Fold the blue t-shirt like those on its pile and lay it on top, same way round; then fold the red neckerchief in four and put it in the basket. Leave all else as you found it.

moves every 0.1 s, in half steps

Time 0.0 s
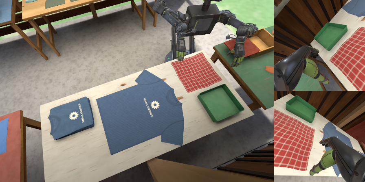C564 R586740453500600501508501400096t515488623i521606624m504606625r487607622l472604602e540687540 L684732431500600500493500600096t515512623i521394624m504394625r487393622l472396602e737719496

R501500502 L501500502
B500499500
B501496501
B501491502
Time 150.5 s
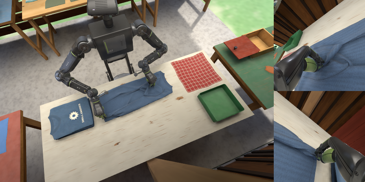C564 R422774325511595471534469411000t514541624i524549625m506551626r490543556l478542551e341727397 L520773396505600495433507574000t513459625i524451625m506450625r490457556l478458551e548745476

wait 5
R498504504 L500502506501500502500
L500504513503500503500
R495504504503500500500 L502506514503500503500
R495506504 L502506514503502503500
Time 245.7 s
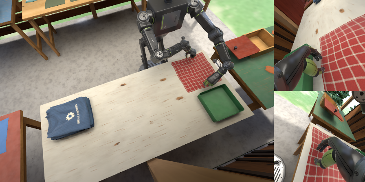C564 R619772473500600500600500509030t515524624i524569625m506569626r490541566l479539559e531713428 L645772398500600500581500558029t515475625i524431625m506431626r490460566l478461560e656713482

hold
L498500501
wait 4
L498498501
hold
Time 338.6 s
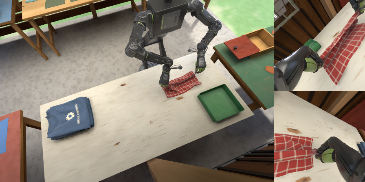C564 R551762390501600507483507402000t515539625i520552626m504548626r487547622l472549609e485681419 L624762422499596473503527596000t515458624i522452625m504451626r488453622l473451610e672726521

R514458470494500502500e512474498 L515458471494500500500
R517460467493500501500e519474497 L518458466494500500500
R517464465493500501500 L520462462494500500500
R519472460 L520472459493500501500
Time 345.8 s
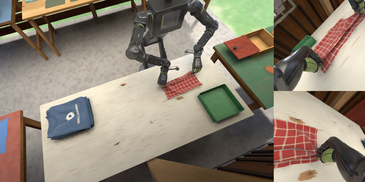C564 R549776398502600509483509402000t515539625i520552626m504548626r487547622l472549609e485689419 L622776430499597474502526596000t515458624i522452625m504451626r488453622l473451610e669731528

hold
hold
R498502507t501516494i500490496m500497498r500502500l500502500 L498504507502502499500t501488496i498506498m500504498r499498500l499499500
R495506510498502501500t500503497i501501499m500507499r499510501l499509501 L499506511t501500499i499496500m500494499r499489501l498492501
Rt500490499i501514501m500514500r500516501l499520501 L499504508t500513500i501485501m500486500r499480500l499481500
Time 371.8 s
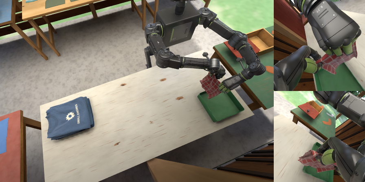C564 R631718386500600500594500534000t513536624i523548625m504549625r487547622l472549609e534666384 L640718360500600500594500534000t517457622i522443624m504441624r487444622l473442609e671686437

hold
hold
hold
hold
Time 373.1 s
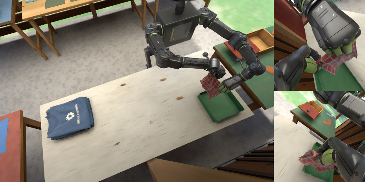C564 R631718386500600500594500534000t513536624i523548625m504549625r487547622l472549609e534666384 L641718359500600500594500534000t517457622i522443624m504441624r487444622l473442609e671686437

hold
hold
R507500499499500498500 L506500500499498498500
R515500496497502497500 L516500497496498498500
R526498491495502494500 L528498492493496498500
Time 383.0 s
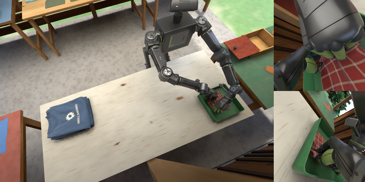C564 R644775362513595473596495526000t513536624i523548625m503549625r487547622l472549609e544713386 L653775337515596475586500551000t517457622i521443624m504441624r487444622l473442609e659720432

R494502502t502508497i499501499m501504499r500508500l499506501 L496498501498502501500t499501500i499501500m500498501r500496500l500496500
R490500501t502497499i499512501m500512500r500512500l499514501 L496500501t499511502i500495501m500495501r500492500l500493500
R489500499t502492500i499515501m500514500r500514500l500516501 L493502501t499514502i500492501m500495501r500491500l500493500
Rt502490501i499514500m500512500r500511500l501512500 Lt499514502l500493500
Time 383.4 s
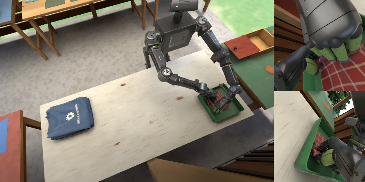C564 R642775362513595473596495526013t515533624i522561626m504561625r487560622l471563610e543713385 L652775337514596474587501550016t516467624i521437625m504436625r487436622l472435609e659720432

Rt500494501i499507499m500506500l501506499 L496500501t499507501l500496500
Li500499500
Ri500499500
R498494501m500499500 L498494501
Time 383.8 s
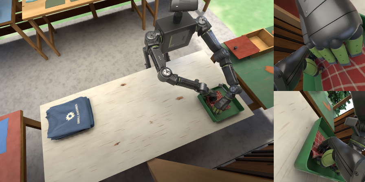C564 R642775362513595473596495526021t515529624i521565625m504565625r487565622l472567609e542713385 L652775336514596474587501550022t515472624i521435626m504435625r487434622l472432609e659720432

R496488501 L496486501
R493478501 L493478501
R492472499 L491474502
R490464498 L491466502
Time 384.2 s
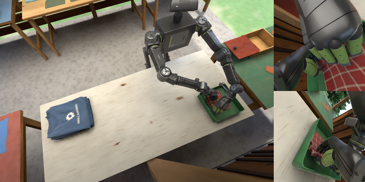C564 R641770362513595473596495526020t515529624i521564625m504564625r487565622l472567609e541710384 L651769336514596474587501550022t515472624i521435626m504435625r487434622l472432609e661719432

R490458501 L490458503
R490454503 L488452502e513472500
R490452503 L490452503e513472500
R488454502501502502500 L494454505501496502500
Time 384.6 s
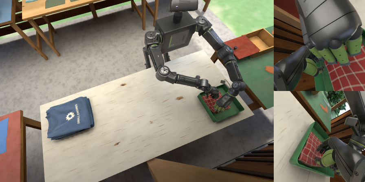C564 R639760362512595473597495525020t515529624i521564625m504564625r487565622l472567609e538705383 L649759337514596474587500550022t515472624i521435626m504435625r487434622l472432609e664714433

R488456502503506503500 L496458508503492503500
R485460504505512503500 L503460513505488503500
R484464506505514503500 L509464516507486505500
R482466507507514505500e492460499 L515466521505486506500
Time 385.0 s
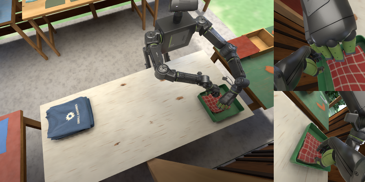C564 R636751363508597475599496517020t515529624i521564625m504564625r487565622l472567609e535698382 L650751339514597480581501558022t515472624i521435626m504435625r487434622l472432609e668710435

R482466507508516504500e492462499 L519466523504484505500
R482468507508516504500 L522470526505484503500
R481470506507514505500 L522472526507484505500
R481476506507514505500 L522478526507486505500
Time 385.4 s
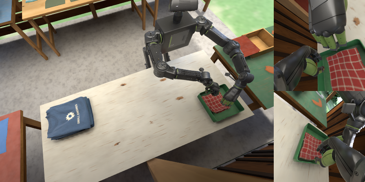C564 R632745364502598480600499505020t515529624i521564625m504564625r487565622l472567609e533691382 L655744345513598485574501567022t515472624i521435626m504435625r487434622l472432609e674707440

R480480504507516502500 L522478526507486505500
R480482501507516502500 L519480526505484506500
R482482500507516499500 L519482526504484507500
R482484500507514499500 L519484526505486506500
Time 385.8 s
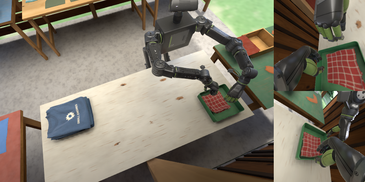C564 R628740364500599486600499493020t515529624i521564625m504564625r487565622l472567609e529687382 L660740351509599490566501576022t515472624i521435626m504435625r487434622l472432609e679706444

R479486500507514499500 L520486527505486506500
R479484500509516498500 L520486527504484505500
R480486498509516498500 L520486530504484505500
R479488497507514499500 L522486529504484507500e523490530
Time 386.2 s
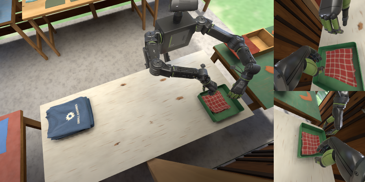C564 R623737363499600492598499481020t515529624i521564625m504564625r487565622l472567609e525685382 L665737357506600495556501583022t515472624i521435626m504435625r487434622l472432609e684705450

R480490498507514499500 L522490529504486507500
R479490497507516499500 L522492529505486506500
R479492497507514499500e481486503 L522492529505486506500
R482496497506512498500 L519494526504488505500
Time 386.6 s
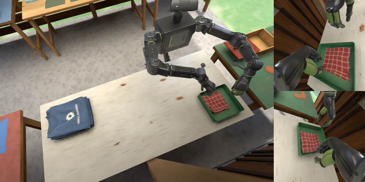C564 R619735363499600497596500471020t515529624i521564625m504564625r487565622l472567609e521683382 L669735363502600498547501588022t515472624i521435626m504435625r487434622l472432609e689704456

R486498496504510499500 L514498522503490503500
R490500498503508500500 L509500516503492503500
R492500499503506500500 L508500512
L504500507501498502500
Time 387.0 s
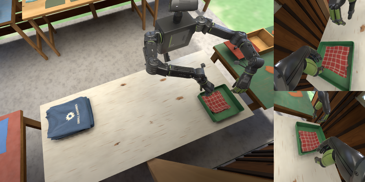C564 R617735362500600500594500465020t515529624i521564625m504564625r487565622l472567609e519682382 L672735366500600500543500591022t515472624i521435626m504435625r487434622l472432609e691704460

hold
hold
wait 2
Lt505498500i500495501m500499501
Lt527487497i501474500m499487504r500494501l500499500
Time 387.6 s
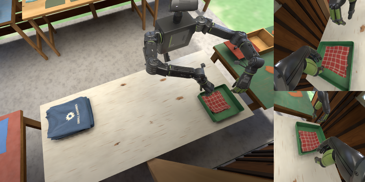C564 R617735362500600500594500466020t515529624i521564625m504564625r487565622l472567609e519682382 L672735366500600500542500591023t518471625i521432626m504435626r487434622l472432609e691704460

Lt546468485i503452494m499454503r498473503l496489500
Lt546451469i505434475m500435493r496444493l491469494
Lt522443457m501431476r496433478l489455484
Lt495451462i503473481m501458477l491463482
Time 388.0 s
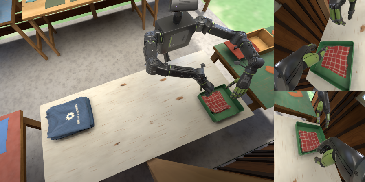C564 R617735362500600500594500466020t515529624i521564625m504564625r487565622l472567609e519682382 L672735366500600500542500591038t569416590i526365605m504361616r483371612l462395601e691704460

Lt491472477i501491492r499478485l496476482
Lt496492493i500498499m500497497
Lt497503506i501507507m500526516r501509507l500497497
Lt493512514i502517514m500580513r503555519l503522514
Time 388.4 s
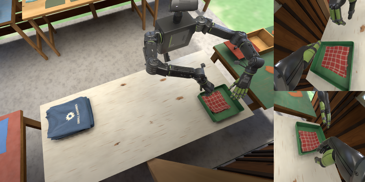C564 R617735362500600500594500466020t515529624i521564625m504564625r487565622l472567609e519682382 L672735366500600500542500591021t560401579i527364605m504366618r483365607l460380588e691704460

Lt482517517i503521515m501604474r506596493l512566511
Lt477518513i502521512m501577445r506589453l517580477
Lt480512507i501514507m501530444r503548439l512557455
Lt488506501i500509504l507519457
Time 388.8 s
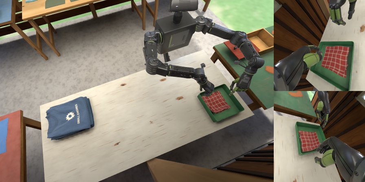C564 R617735362500600500594500466020t515529624i521564625m504564625r487565622l472567609e519682382 L672735366500600500542500591000t535419595i529388620m505460569r490463566l477463566e691704460

Lt495502500l503500481
Lt500502500r500499496l501499493
L501502504502502499500t501502501
L502502509503508497500t501502500r500500499
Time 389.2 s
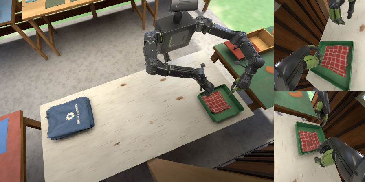C564 R617735362500600500594500466020t515529624i521564625m504564625r487565622l472567609e519682382 L672735366500600501543499590000t533421595i529390621m505460564r490462559l478462554e691704460

L503502516506514498500
L505504522510520494500
L507506523512524492500
L505510525515526493500
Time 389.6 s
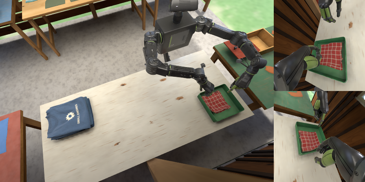C564 R617735362500600500594500466020t515529624i521564625m504564625r487565622l472567609e519682382 L674736371505600508557490582000t533422594i529390621m505460564r490462559l478462554e690703458

L504516523515526493500
L500518518515526493500
L499520517515526493500
L497522515514526491500
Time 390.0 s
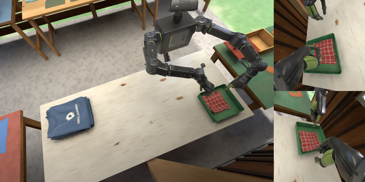C564 R617735362500600500594500466020t515529624i521564625m504564625r487565622l472567609e519682382 L674740375513598517571479567000t533422594i529390621m505460564r490462559l478462554e688702454

L497524515514526491500
L495526512513524494500
L493528511513524494500
L493532511514526491500
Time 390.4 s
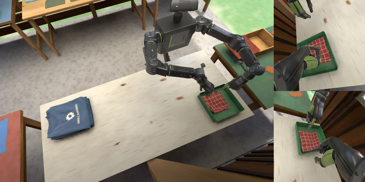C564 R617735362500600500594500466020t515529624i521564625m504564625r487565622l472567609e519682382 L674746378522595523581469550000t533422594i529390621m505460564r490462559l478462554e684703450

L491540508514524491500
L488552505512522490500e478510474
L487554503509518489500e482508479
L490542501506512492500e484512484
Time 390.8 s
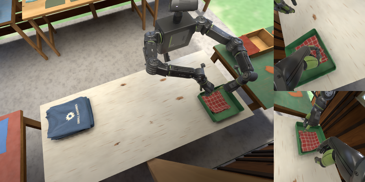C564 R617735362500600500594500466020t515529624i521564625m504564625r487565622l472567609e519682382 L672756378533590527585459534000t533422594i529390621m505460564r490462559l478462554e680705445

L493526501505508496500
L496512501
hold
hold
hold
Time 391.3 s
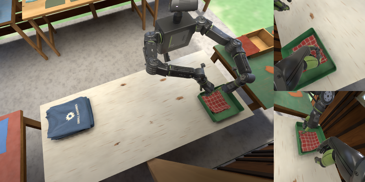C564 R617735362500600500594500466020t515529624i521564625m504564625r487565622l472567609e519682382 L672759378534590528585458531000t533422594i529390621m505460564r490462559l478462554e678707443

L498508501
L497516503504498502500
L495522504507496502500
L495526504507496502500
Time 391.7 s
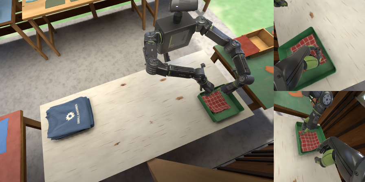C564 R617735362500600500594500466020t515529624i521564625m504564625r487565622l472567609e519682382 L671762379533589531585458531000t533422594i529390621m505460564r490462559l478462554e677708442

L495528504507496502500
L498528504507496502500
L498528504
L497528503
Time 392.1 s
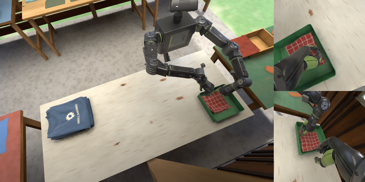C564 R617735362500600500594500466020t515529624i521564625m504564625r487565622l472567609e519682382 L671768379531588535585458531000t533422594i529390621m505460564r490462559l478462554e674711440

L497524503501500502500
L498520501
L498510501
hold
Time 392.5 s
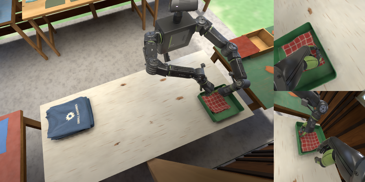C564 R617735362500600500594500466020t515529624i521564625m504564625r487565622l472567609e519682382 L671772379530588536585458531000t533422594i529390621m505460564r490462559l478462554e673713440

hold
L500502503
L500506503
L500510503502498499500
L498512504
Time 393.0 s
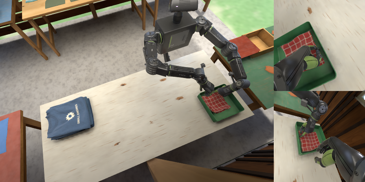C564 R617735362500600500594500466020t515529624i521564625m504564625r487565622l472567609e519682382 L671773379530588537585458531000t533422594i529390621m505460564r490462559l478462554e673714440

L498512504
L500512506i499499500
L500508506
L500506503
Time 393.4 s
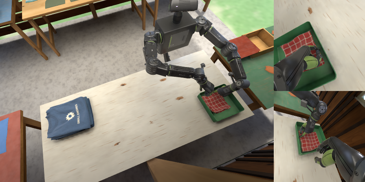C564 R617735362500600500594500466020t515529624i521564625m504564625r487565622l472567609e519682382 L670773380529588537585459532000t533422594i529391622m505460564r490462559l478462554e673714440

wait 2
L500504503i499498499
hold
L498504501i499497499
hold
